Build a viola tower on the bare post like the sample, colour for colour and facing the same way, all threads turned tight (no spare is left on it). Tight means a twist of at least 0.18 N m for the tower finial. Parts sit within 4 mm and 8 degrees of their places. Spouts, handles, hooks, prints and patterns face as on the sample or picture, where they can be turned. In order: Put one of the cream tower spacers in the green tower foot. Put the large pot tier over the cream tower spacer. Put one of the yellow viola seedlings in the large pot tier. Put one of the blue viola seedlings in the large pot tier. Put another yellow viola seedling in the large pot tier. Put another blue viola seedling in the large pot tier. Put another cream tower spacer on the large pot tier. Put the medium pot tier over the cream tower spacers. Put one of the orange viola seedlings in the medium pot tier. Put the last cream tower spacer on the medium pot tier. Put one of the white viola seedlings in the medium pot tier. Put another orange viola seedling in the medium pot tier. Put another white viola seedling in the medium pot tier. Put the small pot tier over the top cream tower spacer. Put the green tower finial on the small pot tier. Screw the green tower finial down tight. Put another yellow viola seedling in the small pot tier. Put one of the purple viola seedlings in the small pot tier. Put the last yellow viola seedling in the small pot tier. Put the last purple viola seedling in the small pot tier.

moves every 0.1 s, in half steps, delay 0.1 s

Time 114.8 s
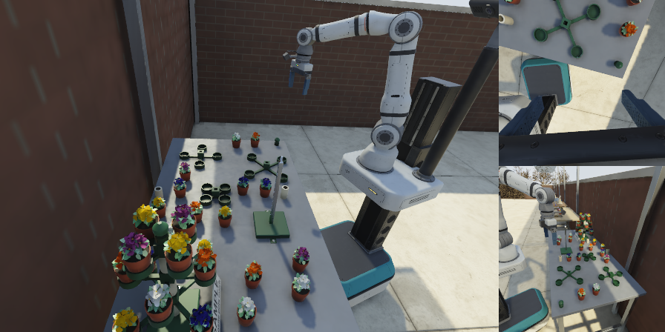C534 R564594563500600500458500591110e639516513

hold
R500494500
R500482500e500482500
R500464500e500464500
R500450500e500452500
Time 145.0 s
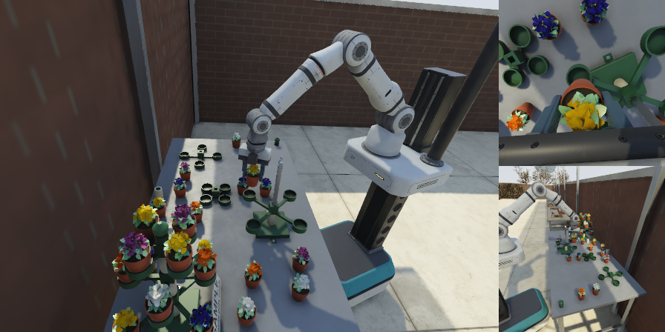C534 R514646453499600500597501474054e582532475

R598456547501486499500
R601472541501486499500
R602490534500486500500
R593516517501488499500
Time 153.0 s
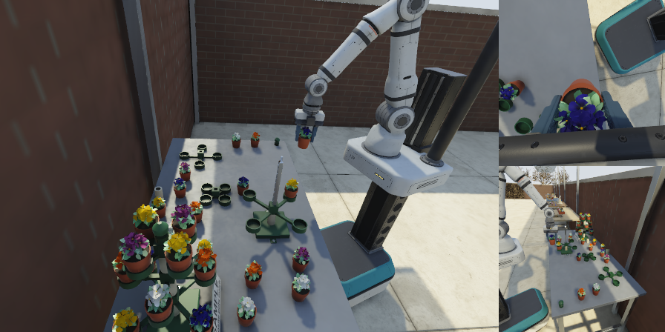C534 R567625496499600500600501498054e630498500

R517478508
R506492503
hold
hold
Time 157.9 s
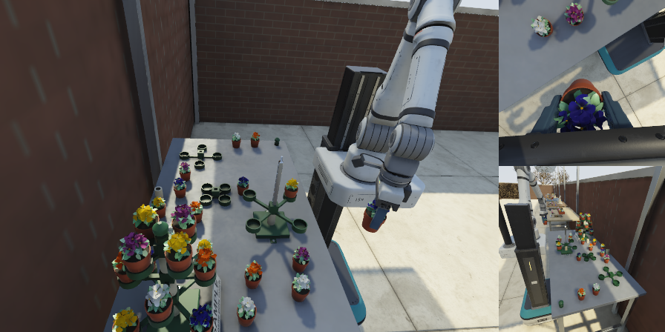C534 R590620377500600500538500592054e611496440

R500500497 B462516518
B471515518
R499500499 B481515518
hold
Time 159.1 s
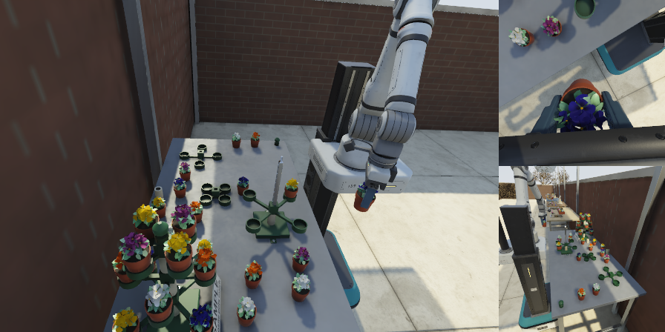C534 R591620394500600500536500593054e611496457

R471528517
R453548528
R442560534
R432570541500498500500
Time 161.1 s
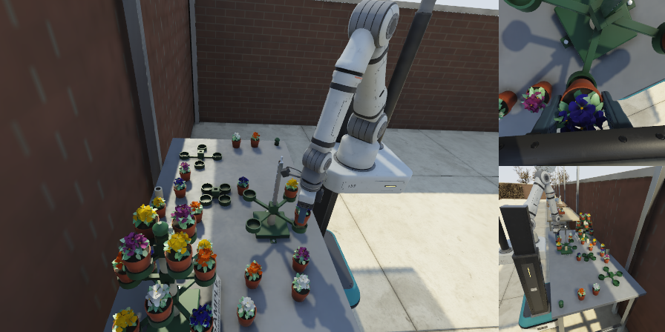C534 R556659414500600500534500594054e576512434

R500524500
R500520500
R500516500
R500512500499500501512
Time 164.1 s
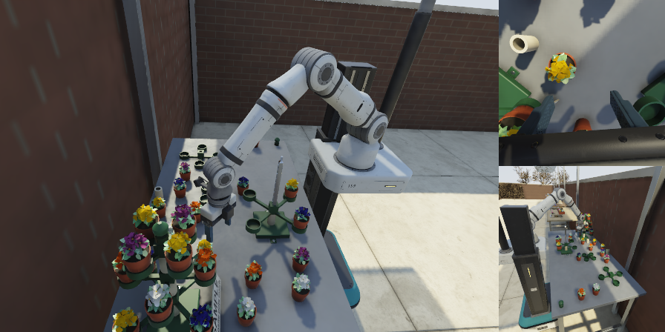C534 R483662394501600500557499582078e544540430

R446518488
R470510494
hold
hold
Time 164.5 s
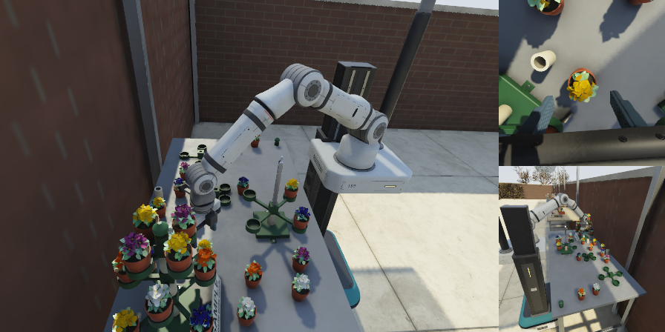C534 R474665392500600500557500582078e538550429

hold
hold
R500516500
R500532500
R501550501
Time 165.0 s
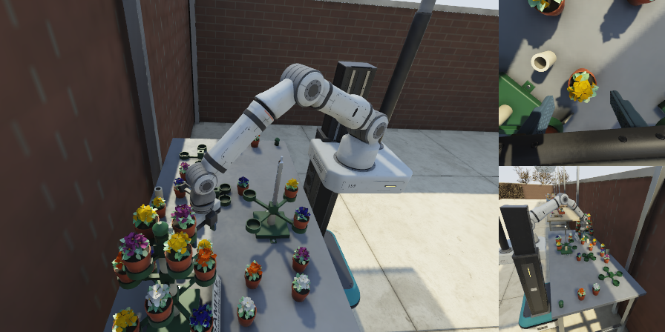C534 R474665392500600500557500582078e538551428

R501556501
R503562503
R501558501
R500548500
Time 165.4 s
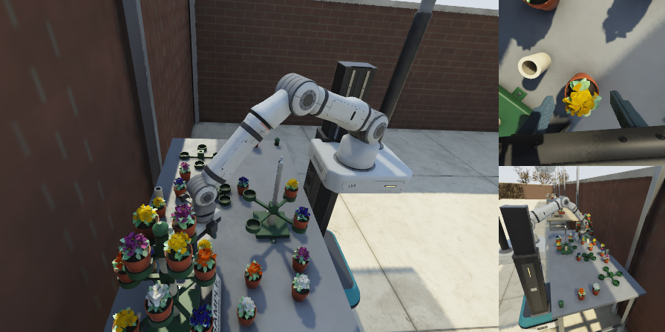C534 R474678392500600500557500582078e535560427

R500534500499500501473
R500520500
R500512500
hold
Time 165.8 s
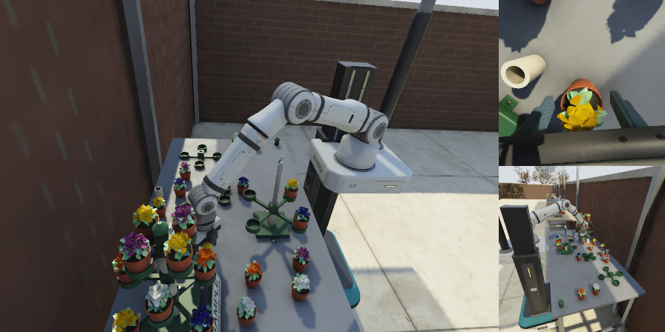C534 R474684392500600500557501582077e534563426

hold
hold
hold
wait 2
R500480500
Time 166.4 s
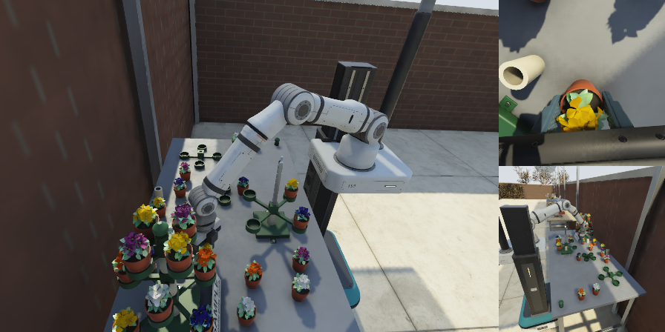C534 R474685392500600500557501582055e533563426

R501458501
R506442503500504500500
R515438508500506500500
R533436517501510499500
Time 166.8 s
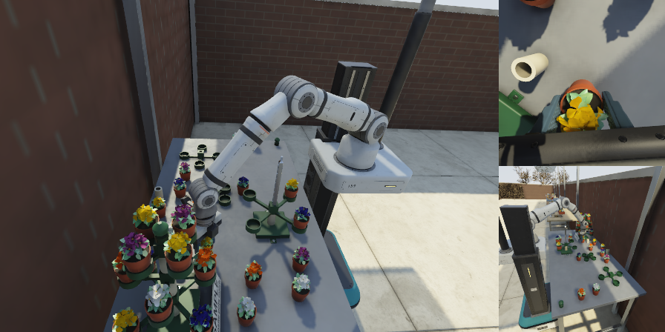C534 R475677392499600500558501581055e535558427

R555432526501514499500
R574432535500518500500
R584434542500520500500
R591442545500520500500
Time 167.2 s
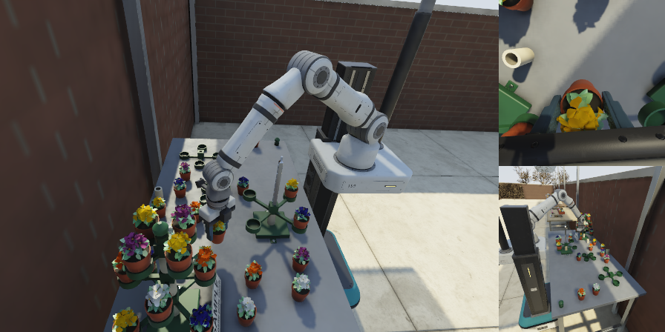C534 R488662399499600500567501574055e545537432

R595452544501520499500
R594470543501516499500
R588486540501512499500
R574500532
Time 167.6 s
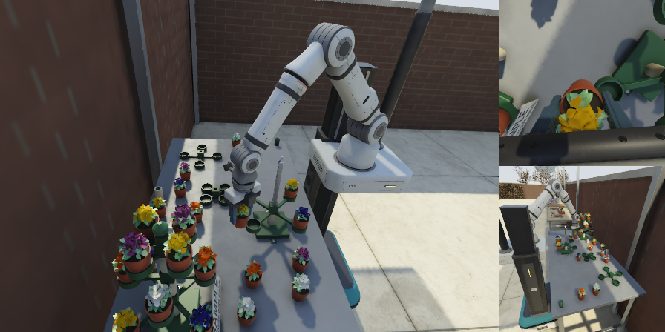C534 R505655407499600500575501566055e554525436

R555504523501504499500
R530504511
hold
hold
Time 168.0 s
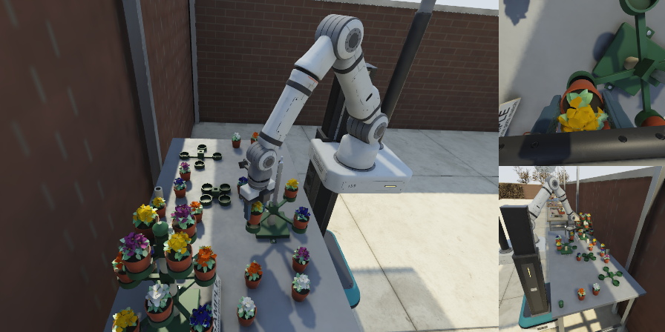C534 R514656411500600500577500564055e558520438

hold
R499510501497500500500
R499518501
R499526501
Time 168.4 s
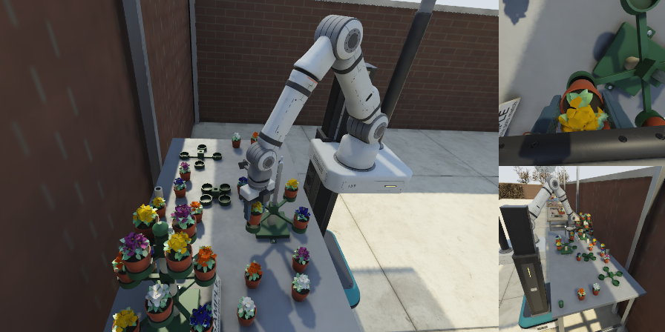C534 R514657411500600500577501564055e558521438

R500524500
R500524500
R500520500
R500516500
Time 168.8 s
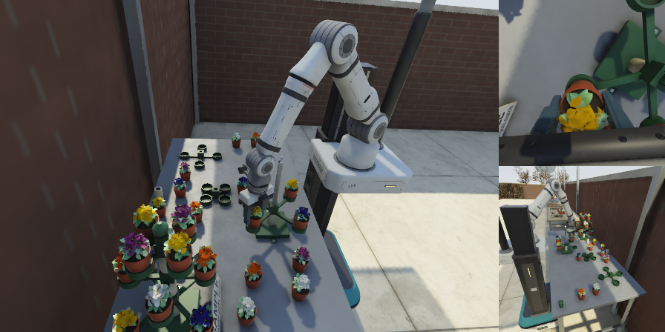C534 R514662411500600499577501564055e555524437

R500512500500500500511
hold
hold
hold
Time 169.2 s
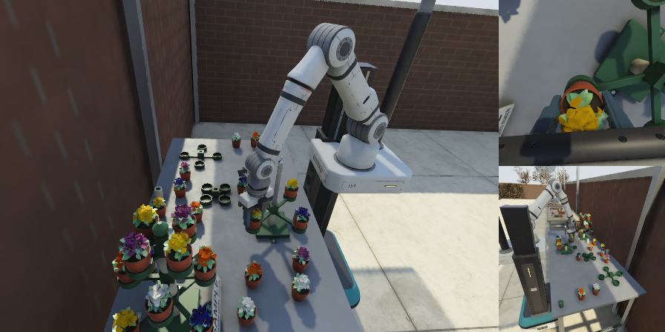C534 R514664411500600499577501564055e554525436

hold
hold
hold
hold
hold
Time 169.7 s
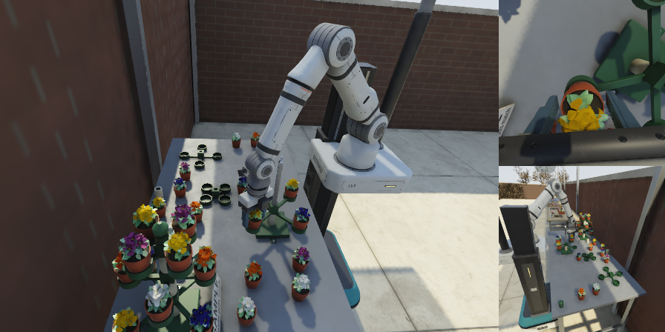C534 R514664411500600499577501564066e554525436

hold
R500480500
R500458500
R500436500
R499432501500502500500
R488440510500506500500
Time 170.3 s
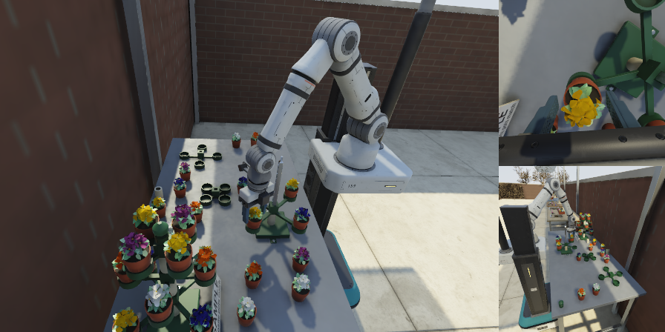C534 R514657411500600499577501564066e558521438

R473454524500508500512
R451472542500508500500
R432484557500510500500
R420500570501514499500
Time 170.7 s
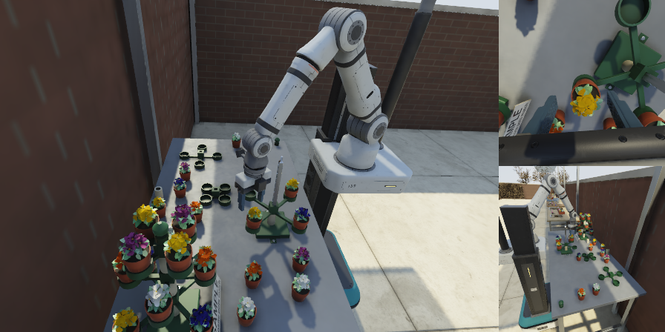C534 R509647415499600499579501561074e560516444

R411508573500516500500
R408516573501518501500
R408520573501520501500
R408526573501522501500
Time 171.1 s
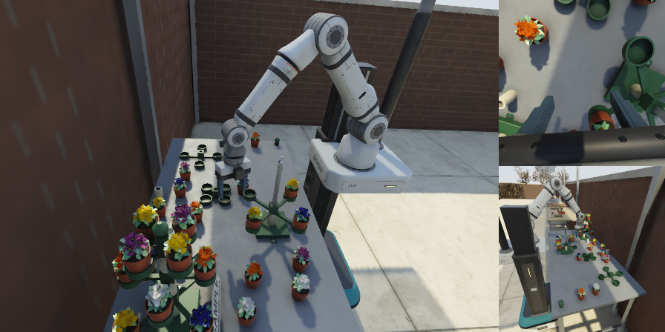C534 R491648429500600499585501552078e551521451

R410528572500522500500
R410530572500522500500
R410530572500522500500
R410530572501522501500
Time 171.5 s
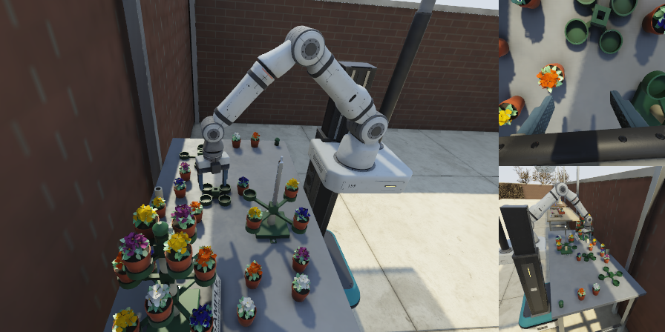C534 R473654444500600499592500539078e539531458

R410530572501520501500
R411528571501516501500
R411526571501514501500
R415524566501512501500
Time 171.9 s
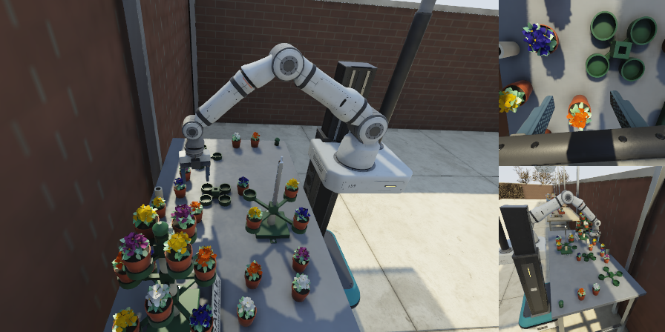C534 R455660458500600500597500525078e529545465

R422522562500512500500
R439518549
R455512537
R475506521500500503500
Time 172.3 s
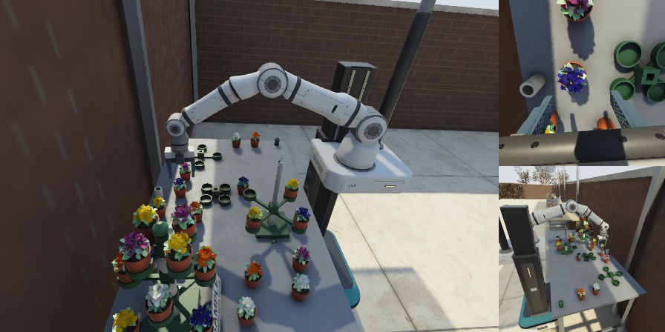C534 R438664471501600500598499518078e520564473

hold
hold
hold
hold
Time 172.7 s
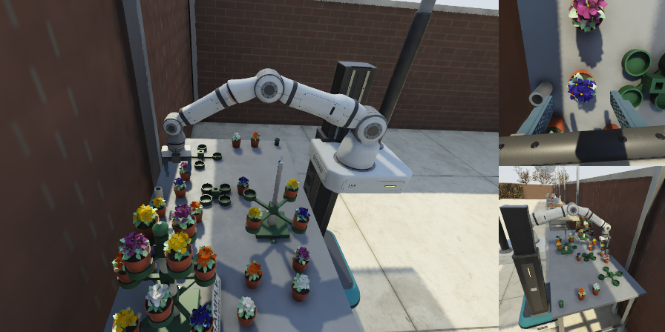C534 R436665473500600500598500518078e520565473

R500514497
R500532497
R500550497
R500558497
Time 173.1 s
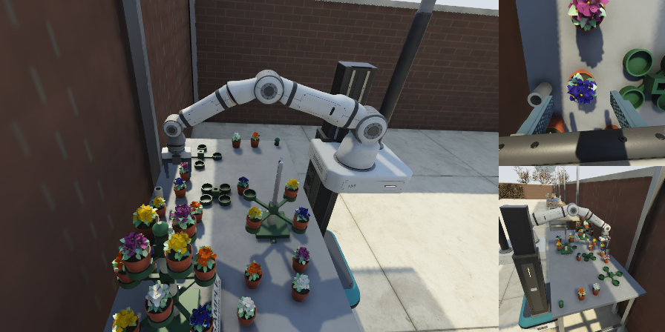C534 R436668473500600500598500518078e519567473

R500562497
R499558499
R500548500
R501534501500500500473
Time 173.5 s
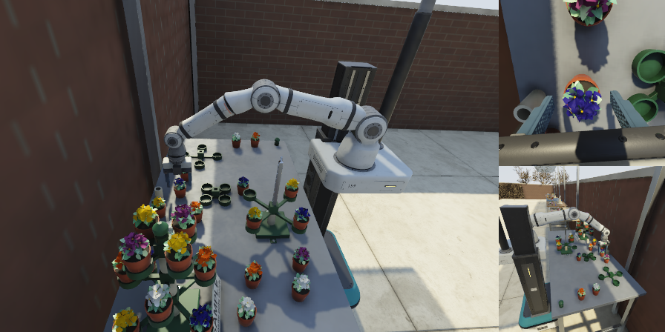C534 R436679472500600500598500518078e517575473

R500520500
R500512500
hold
hold
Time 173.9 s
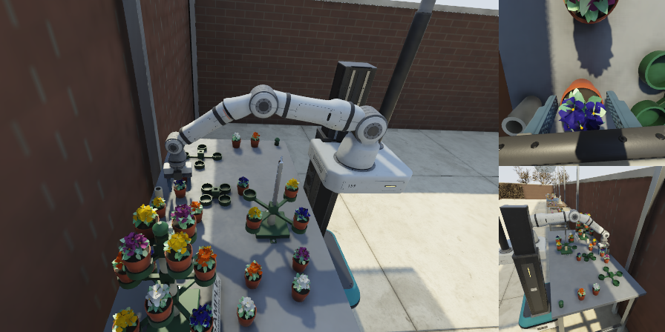C534 R436685472500600500598500518063e516579473

hold
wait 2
R500480500
R500460500
R504444498
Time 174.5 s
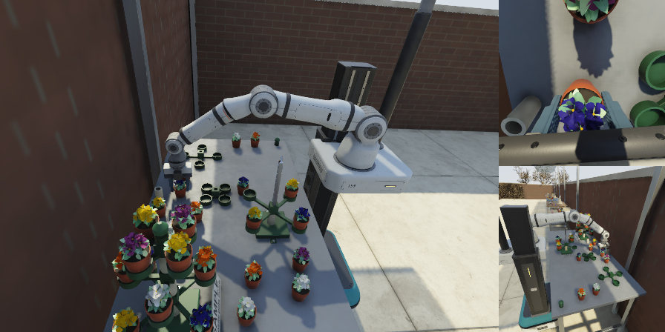C534 R436684472500600500598500518053e516579473

R514446497
R535446489500502500500
R559450483
R583454478500508500500
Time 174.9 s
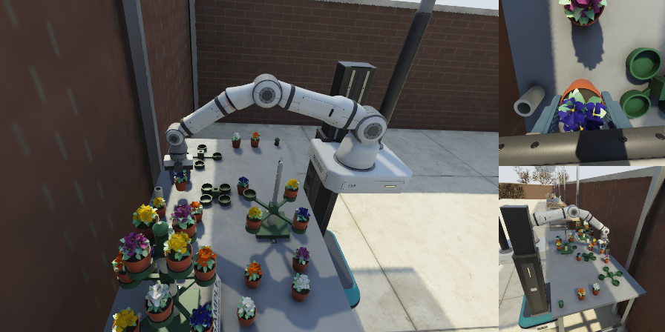C534 R439673472500600500598500517053e519567472

R595460476500514500500
R604464473500520500500
R606470470501522499500
R608474471500526497500
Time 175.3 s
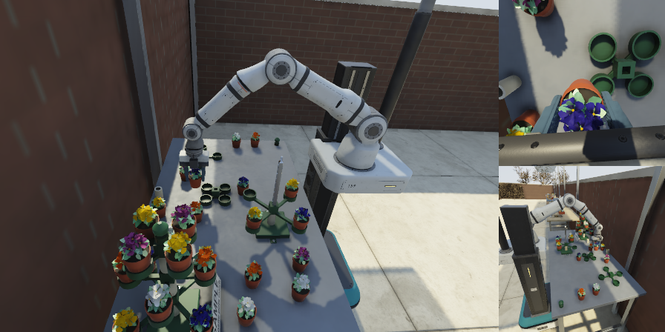C534 R460664466499600500600501507053e531542469

R606476473499528499500
R606476473499530499500
R608474471500530500500
R606476470501528499500
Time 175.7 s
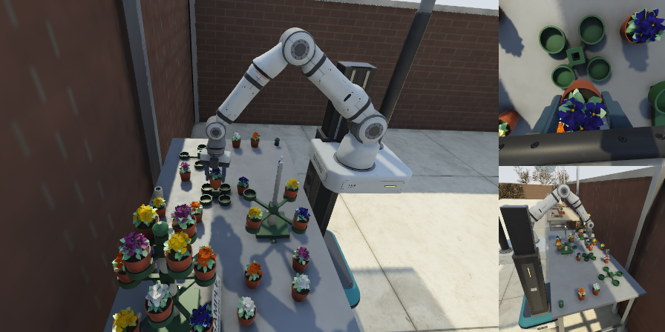C534 R481660461499600500599501487053e541527466

R605478471500526497500
R598484473500522497500
R588490475499516499500
R571498478500512500500
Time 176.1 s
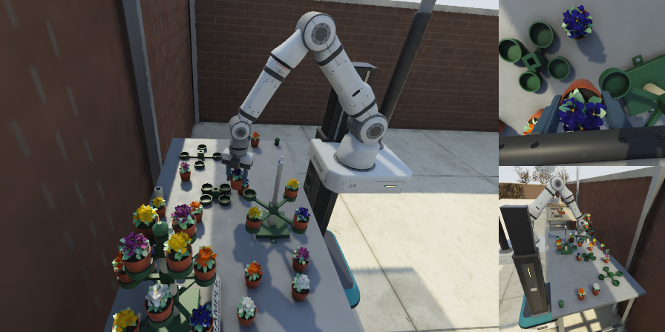C534 R499656456499600500596501472053e550520464

R553502483500508500500
R529502492
hold
hold
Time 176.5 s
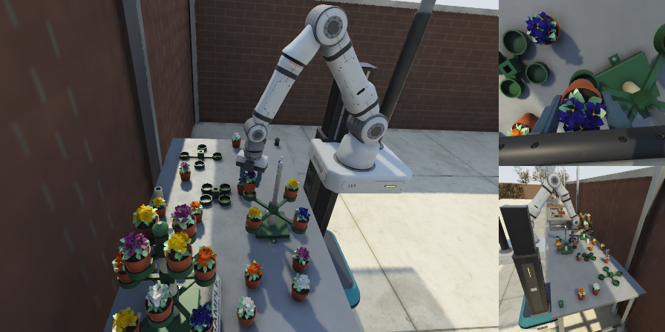C534 R511656453499600500594501466053e555516461

hold
R500500500
hold
R500510500
R500520497500502500500
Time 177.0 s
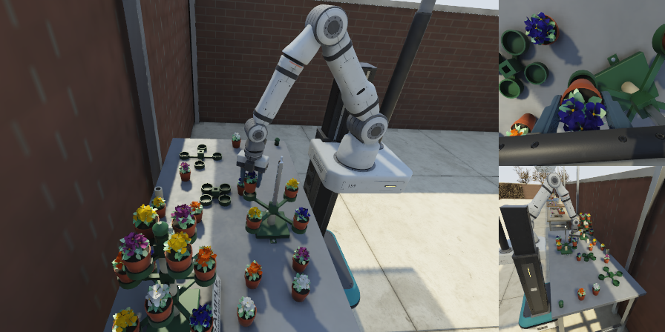C534 R511656453499600500594501467053e555516461

R500526497
R500524500
R501522501
R500520500
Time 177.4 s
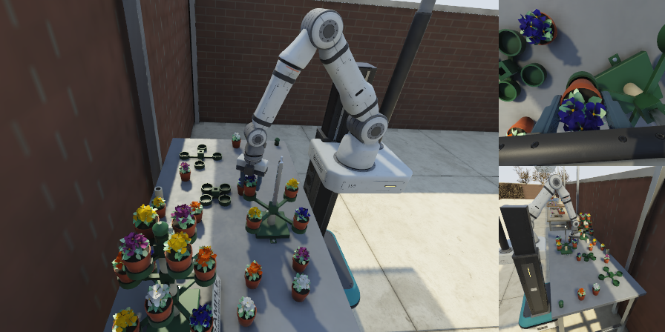C534 R511661452499600500594501466053e551519461

R499516499
R500512500500500500513
hold
R500502500
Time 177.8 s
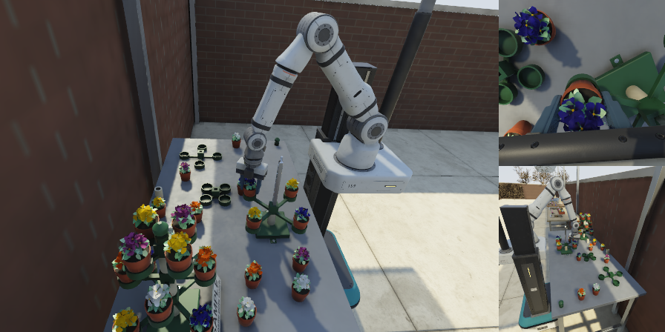C534 R511664453500600500594500466053e549521460

hold
hold
hold
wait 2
R500480500
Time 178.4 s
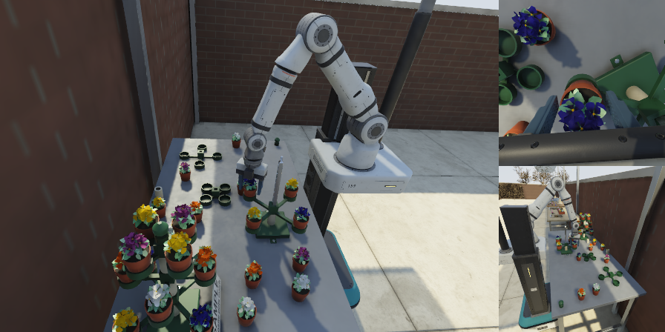C534 R511664452499600500594501466066e549521460

R500458500
R500432500
R499422501
R483424504496500502500
